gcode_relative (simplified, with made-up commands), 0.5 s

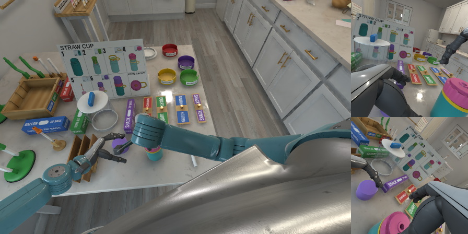R 379 -63 1057, 1 0 -100, 98 -17 1, 96, tips 15 -8 124, 21 102 125, 4 102 125. L 410 40 981, -17 -80 -58, -98 21 0, 96, tips 15 9 124, 21 -102 126, 4 -103 125. Base. Camera 82 -33 1569, 51 -26 -82, -46 -89 0

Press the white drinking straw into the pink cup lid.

T1 G91 G1 X57.8 Y73.3 Z-31.9 A-0.2 B-0.1 C24.5 S95.9
T2 G91 G1 X59.3 Y81.8 Z35.2 A16.1 B-3.5 C-10.2 S96.0
